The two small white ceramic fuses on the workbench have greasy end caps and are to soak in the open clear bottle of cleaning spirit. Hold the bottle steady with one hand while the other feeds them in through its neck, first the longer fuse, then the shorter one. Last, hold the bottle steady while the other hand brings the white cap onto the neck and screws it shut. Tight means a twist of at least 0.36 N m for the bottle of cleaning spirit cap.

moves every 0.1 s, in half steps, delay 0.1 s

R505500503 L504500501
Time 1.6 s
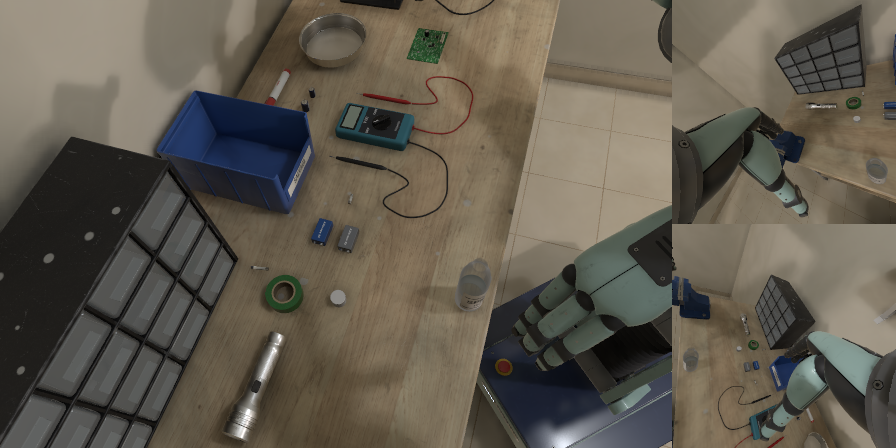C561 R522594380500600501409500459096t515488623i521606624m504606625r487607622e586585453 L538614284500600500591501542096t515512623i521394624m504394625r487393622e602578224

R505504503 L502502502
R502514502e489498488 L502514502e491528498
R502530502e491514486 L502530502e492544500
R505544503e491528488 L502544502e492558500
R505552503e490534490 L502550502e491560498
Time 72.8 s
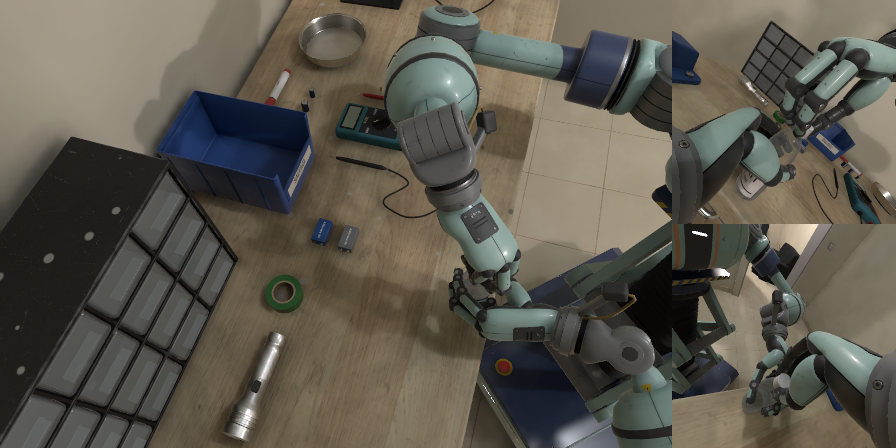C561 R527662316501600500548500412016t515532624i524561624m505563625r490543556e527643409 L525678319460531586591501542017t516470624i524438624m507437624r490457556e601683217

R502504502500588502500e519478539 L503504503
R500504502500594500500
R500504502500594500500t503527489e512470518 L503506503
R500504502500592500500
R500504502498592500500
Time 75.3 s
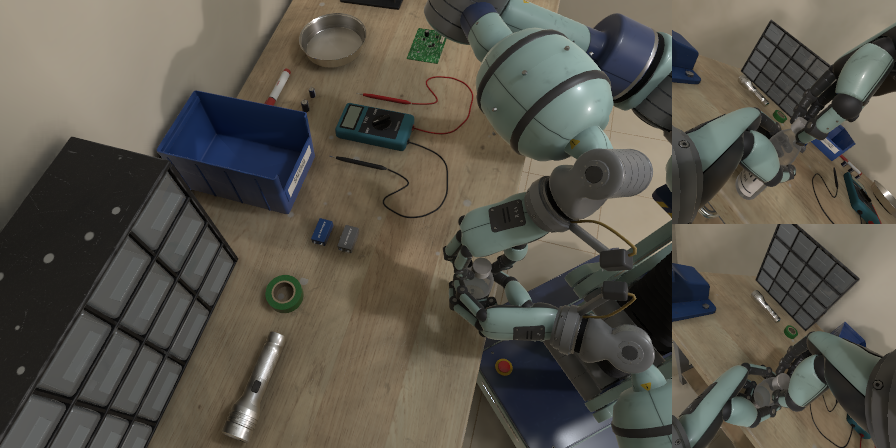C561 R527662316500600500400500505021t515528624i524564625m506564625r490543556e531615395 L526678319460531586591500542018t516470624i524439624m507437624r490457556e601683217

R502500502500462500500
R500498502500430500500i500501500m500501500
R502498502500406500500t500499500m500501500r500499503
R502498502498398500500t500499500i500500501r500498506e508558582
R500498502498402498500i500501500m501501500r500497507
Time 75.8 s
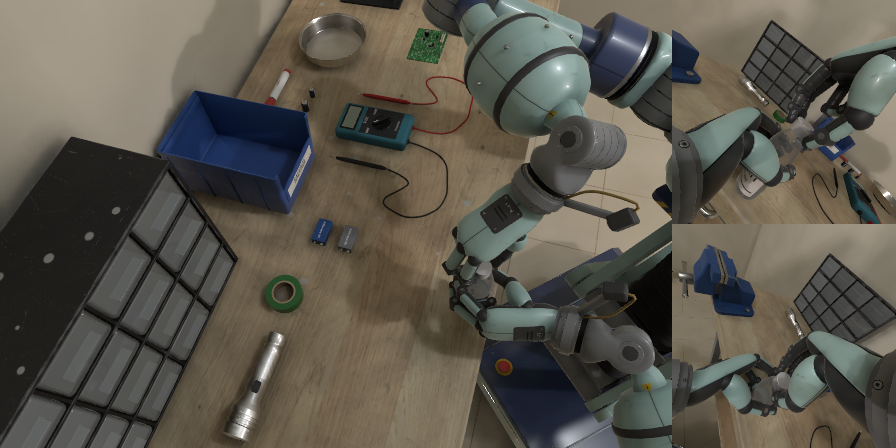C561 R527663316500600501411500454026t515526624i524567625m506567625r490542557e532621406 L526678319460531586591500542017t516470624i524439624m507437624r490457556e601683217

R500498500498422498500t500499500i500502500r500499506
R500498500498448500500i500501500r500500504
R502498500498464500500m500501501r500500503
R502498500500470498500
R500498502500472498500
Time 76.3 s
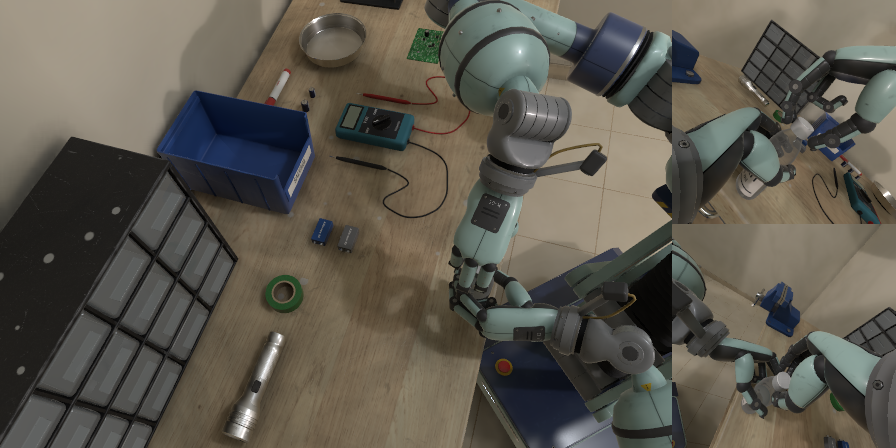C561 R527663316500600500449500414028t515525624i524568625m506569625r490540565e534630418 L526678319460531586591500542017t516470624i524439624m507437624r490457556e601683217

R502500502500472500500
R502500500500472500500
R502498500500472500500e494508491
R500498502500472500500
R502498502498472500500
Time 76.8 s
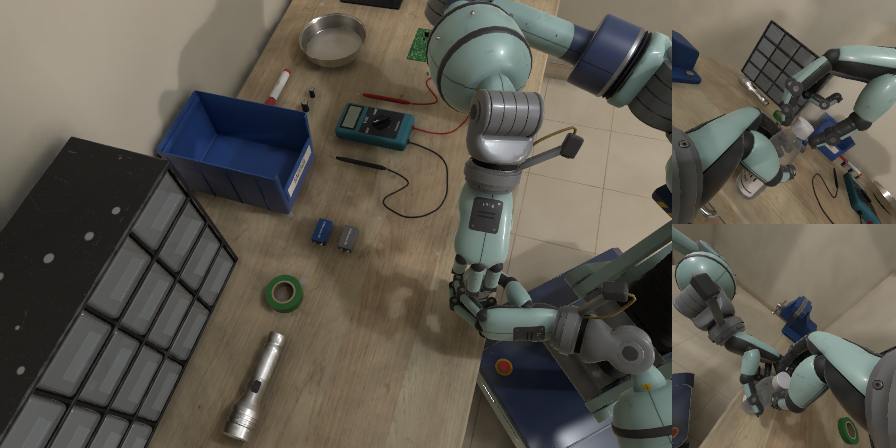C561 R526663316500600500473500404028t515525624i524568625m506569626r490540566e534633419 L526678319460531586591500542017t516470624i524439624m507437624r490457556e601684217

R502500500500472498500e484530483
R502500500500472498500
R502500500500472500500e483532477
R502498502500470500500e482534473
R500498502500470500500t500499500m500499499e481536471
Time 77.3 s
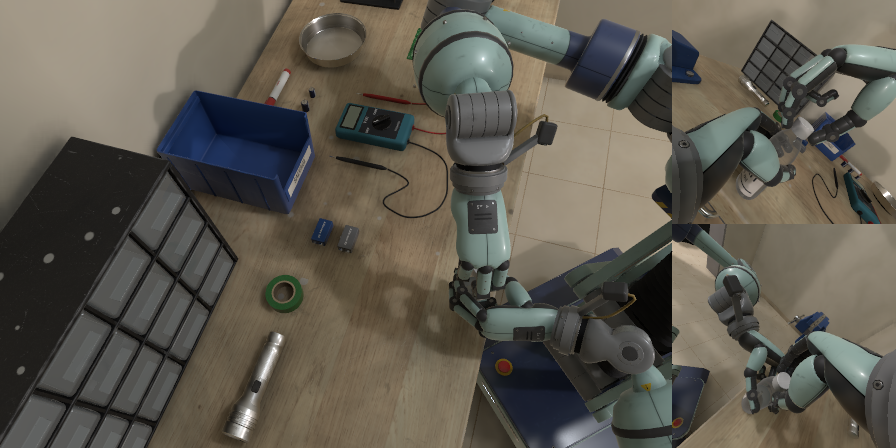C561 R526663316500600500499500400028t515525624i524568625m506569626r490540566e532638418 L526678319460531586591500542017t516470624i524439624m507437624r490457556e601684217

R500498500500452500500t500503500i500497500m500495499e473550453
R502500500500422500500t500504500i500496500
R502502500500422500500i500496500m500496500
R502500500500450500500t500503500i500496500m500496500
R502498502500474500500t500503500i500501500
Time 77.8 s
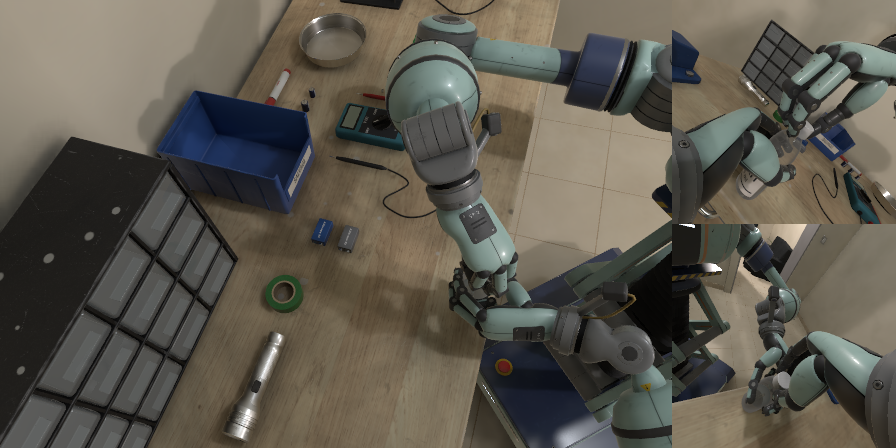C561 R526663316500600500550500413021t515528624i524565625m506564625r490540566e527647409 L525678319460531587591500542017t516470624i524439624m507437624r490457556e601683217

R502498502500482500500t500499500i500499500m500501500
R500498502500482500500t501515495i499492497m500494497r500500499
R502498502500482500500t503528489i498485495m499488494r500500497
R502500502500492500500t503526490
R502498502500506500500t503525490i498485495m499488495r500500497
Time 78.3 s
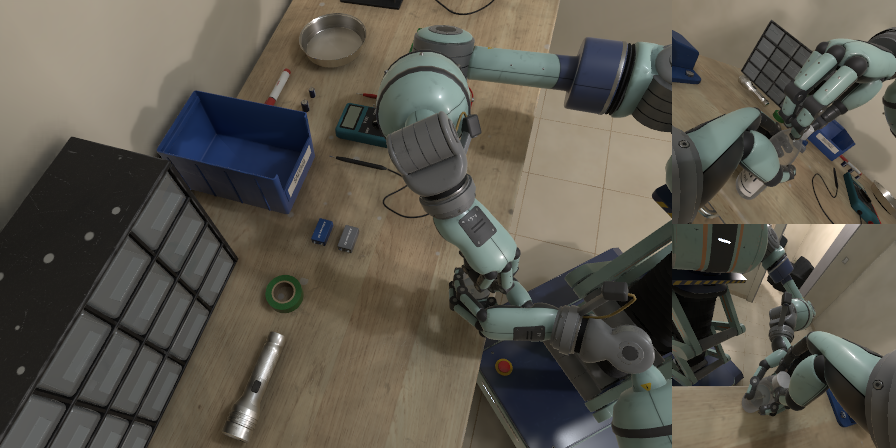C561 R526663316500600500564499423016t515532623i524564625m506562624r490540564e526648404 L526678319460531586591500542017t516471624i524439624m507437624r490457556e601684217

R502498502500516500500t503525490r500500497
R502498502500518502500t503526490i497484495
R502498502500518500500t504527489m500488495r500500497
R502498500500518500500r500501497
R500498502500540500500
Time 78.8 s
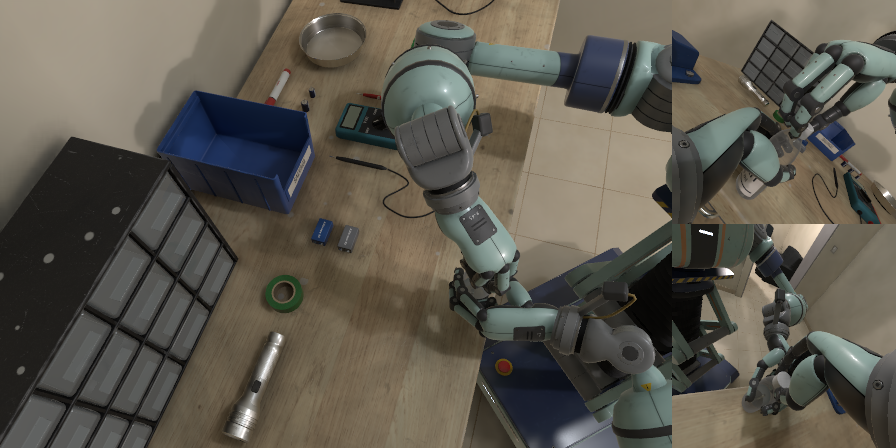C561 R526663316500600500553500415016t514532623i524564625m505561624r490540560e526648406 L526678319460531586591500542017t516470624i524439624m507437624r490457556e601684217

R502500502500574500500r500501498
R502500502500594500500t504525490i498485495m500489495r500501498
R502500502500594500500t505526490e514474526
R502500502500592500500t505527488i498484494m500488494r500501499
R502500500500590500500
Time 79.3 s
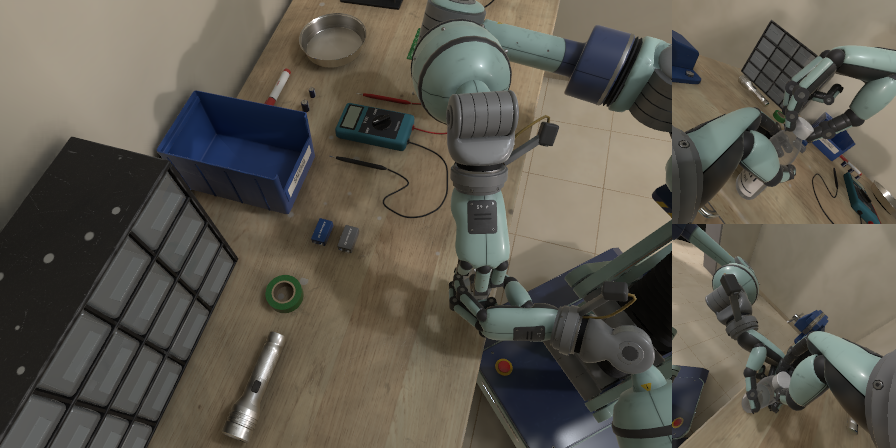C561 R526663316500600500486500401016t514532623i524563625m506561624r490542556e530644416 L526678319460531586591500542017t516470624i524439624m507437624r490457556e601684217

R502500500500590500500t504526490i497485495m500489495r499501499
R502500500500574500500
R502500500498552500500
R500500500500536500500e491486477
R500500502500532500500
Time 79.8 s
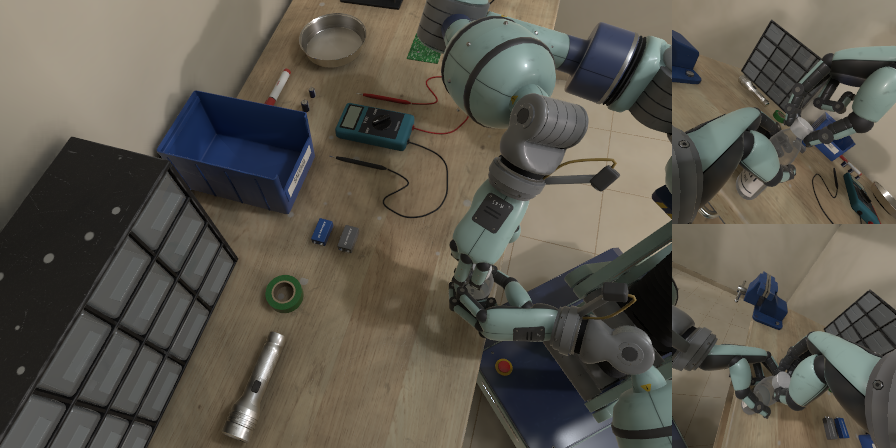C561 R526663316500600500430500429016t514531623i524563625m506561624r489543555e530637413 L525678319460531587591500542017t516470624i524439624m507437624r490457556e601684217

R502500502500532500500t505525491i498486495m499490496
R502500500500532500500t505524491i498487495e492488471
R502500500500536500500
R500500500502562500500t504524491m500491496
R502502500502588500500t503518494i498490497m500493497e486460419
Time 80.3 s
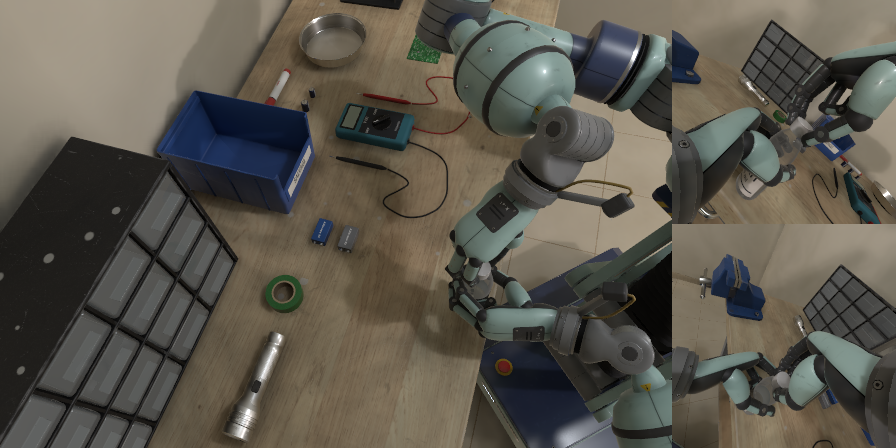C561 R526663316500600499411500455016t515531623i524563625m506561624r489543555e529631408 L525678319460531587591500542017t516470624i524438624m507437624r490457556e601683217

R502500498500584502500t501506498i500497499m500498499e500440424
R502500500500560502500t500499500i500501500m499500500e509442449 Lt498482494
R501500504500514500500m500501500e510468492
R501500504500468500500i500501500m500501500
R502500502500428498500t501501500i500502500m500502500
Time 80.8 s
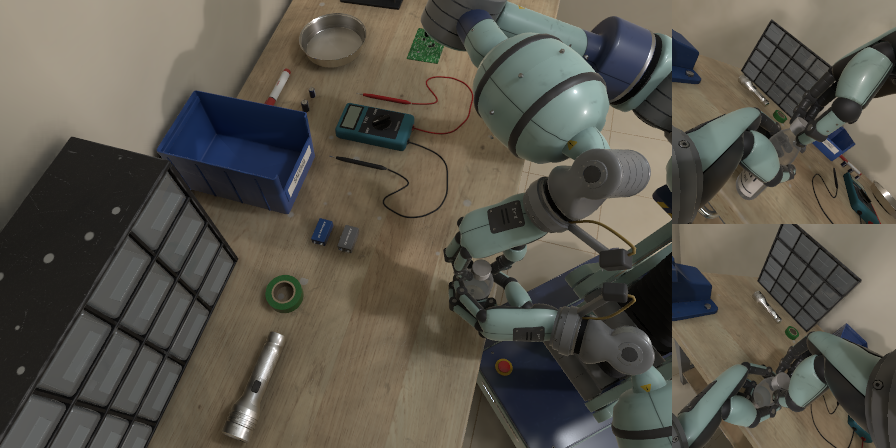C561 R526663316500600500400500498020t515528624i524564625m506561624r489543555e530618395 L525678319460531587591500541017t516470623i524438624m507437624r490457556e601683217

R502502502500404498500t500499500i500503500m500504500
R500500502500398500500t499497499i500504500m500504500
R500498502498400500500m500504500
R502496500498422500500i500501500m500502500
R502496500498448500500t500499500m500502500r500498504
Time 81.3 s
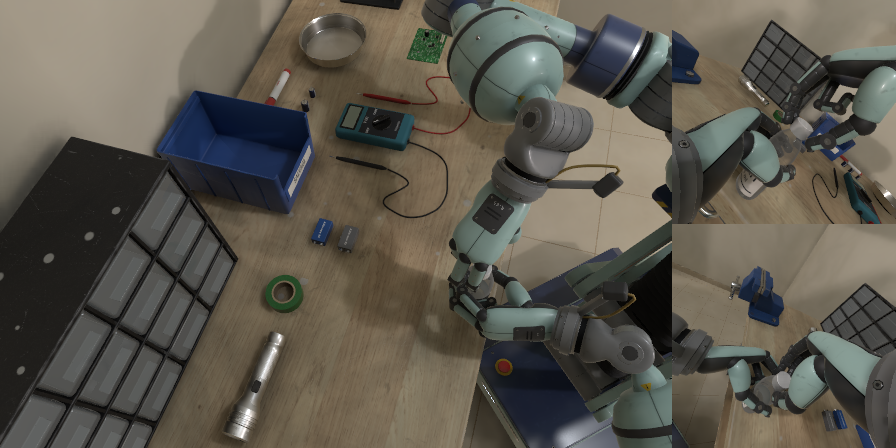C561 R526663316500600500433501426027t515525623i524569625m506566624r489543555e532629414 L526678319460531586591500542017t516470623i524439624m507437624r490457556e601683217

R502498500498464500500t500500501m500502501r501497506
R500500500498470500500r501497507
R500498502500472500500t500500501i500501500r501499506
R502498502500470498500r500500505
R502498500500470498500
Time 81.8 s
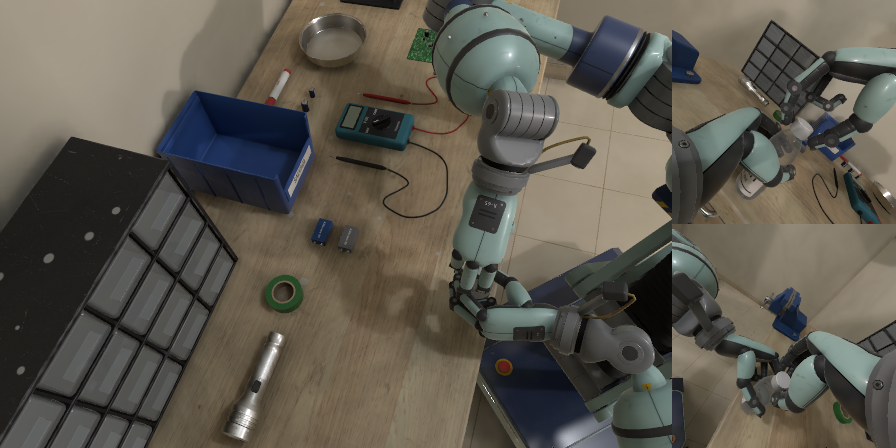C561 R526663316500600500459500409029t515525624i524569625m506569625r490540563e533634418 L526678319460531586591500542017t516470623i524439624m507437624r490457556e601683217

R502500502500472500500e494510493
R502498502500472500500
R502498502500472500500
R502498500500470500500
R502500500498470500500e485530479
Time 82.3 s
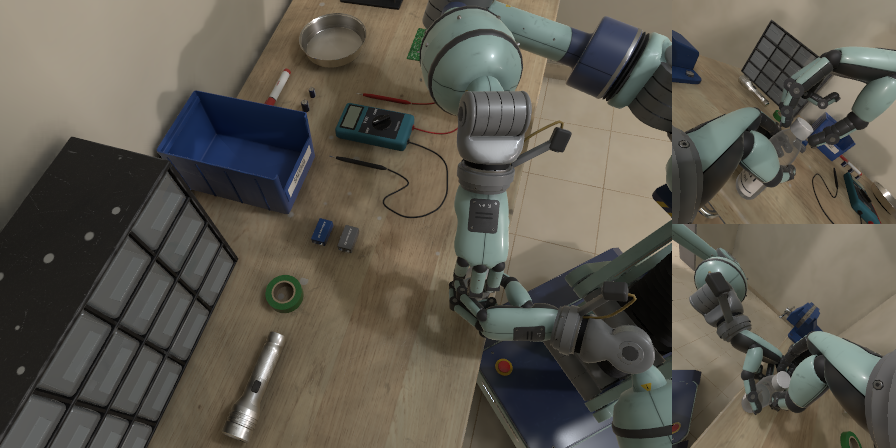C561 R526663316500600500485500401029t515525624i524569625m506569625r490540566e533636419 L526678319460531586591500542017t516470623i524439624m507437624r490457556e601683217

R502500500500472500500
R502500502500472500500e482536473
R502496500500468500500t500501500m501499500e481536469
R502500502500442498500t500504500i500496500m501495500e474548448
R500500502502414500500t500505500
